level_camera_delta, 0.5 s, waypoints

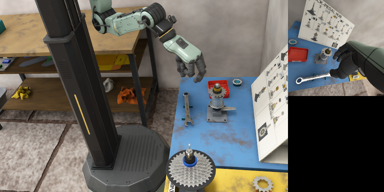R 83 662 923, 1 100 -1, 79 -2 -62, 42, tips 19 25 149, 31 85 150, 8 86 150, -13 49 79. Base. Camera 1679, -9 62 78, 99 14 0

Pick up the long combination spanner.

R462509508500442501492t500505500i500497500m500496500r500500501 B500500500
